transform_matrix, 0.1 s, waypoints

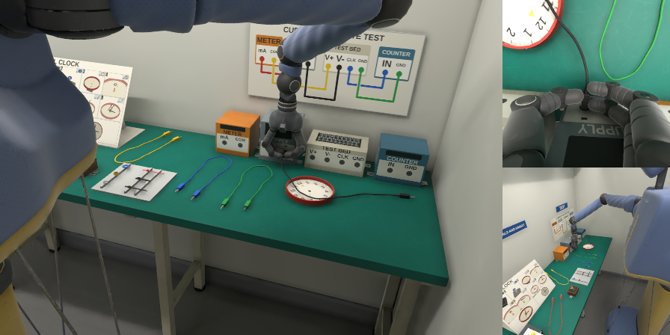R 748 -495 41, 3 0 -100, 8 100 0, 5, tips 0 -16 158, 15 11 158, -15 14 160. Base. Camera -487 -603 660, 87 15 -47, 19 -98 4
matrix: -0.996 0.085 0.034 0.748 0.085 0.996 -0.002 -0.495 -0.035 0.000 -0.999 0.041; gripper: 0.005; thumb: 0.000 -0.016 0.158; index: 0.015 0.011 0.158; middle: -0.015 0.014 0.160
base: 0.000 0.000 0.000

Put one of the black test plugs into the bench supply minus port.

matrix: -0.995 0.094 0.040 0.747 0.094 0.996 -0.005 -0.495 -0.040 -0.002 -0.999 0.040; gripper: 0.022; thumb: 0.000 -0.023 0.159; index: 0.015 0.022 0.160; middle: -0.015 0.022 0.160
base: 0.000 0.000 0.001
